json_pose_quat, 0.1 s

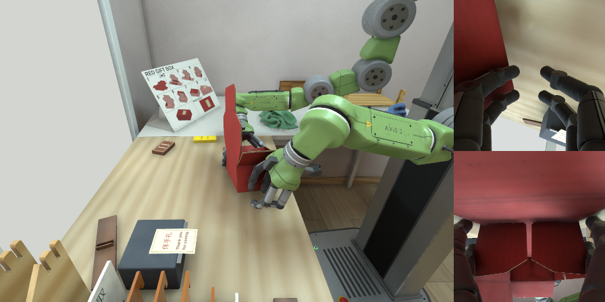R 517 -132 806, -1 81 -59, -100 -1 1, 126, tips 19 -78 144, 18 78 144, -18 79 144, -18 -79 144. L 532 129 869, 36 -28 -89, 2 96 -29, 25, tips 19 21 146, 18 -20 146, -18 -21 147, -18 21 147. Base. Camera 662 552 1258, -9 -85 -51, -99 12 -1
{"right": {"position": [0.517, -0.132, 0.806], "rotation": [0.318, -0.631, 0.628, 0.325], "gripper": 0.126, "thumb": [0.019, -0.078, 0.144], "index": [0.018, 0.078, 0.144], "middle": [-0.018, 0.079, 0.144], "ring": [-0.018, -0.079, 0.144]}, "left": {"position": [0.532, 0.129, 0.869], "rotation": [0.183, -0.016, 0.972, -0.147], "gripper": 0.025, "thumb": [0.019, 0.021, 0.146], "index": [0.018, -0.020, 0.146], "middle": [-0.018, -0.021, 0.147], "ring": [-0.018, 0.021, 0.147]}, "base": [0.000, 0.000, 0.000]}

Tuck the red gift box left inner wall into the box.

{"right": {"position": [0.518, -0.126, 0.805], "rotation": [0.315, -0.632, 0.631, 0.322], "thumb": [0.018, -0.078, 0.145], "index": [0.018, 0.078, 0.145], "middle": [-0.018, 0.039, 0.154], "ring": [-0.018, -0.044, 0.154]}, "left": {"position": [0.528, 0.127, 0.855], "rotation": [0.172, -0.031, 0.972, -0.156], "gripper": 0.051, "index": [0.018, -0.047, 0.148], "middle": [-0.018, -0.021, 0.146], "ring": [-0.018, 0.021, 0.146]}}
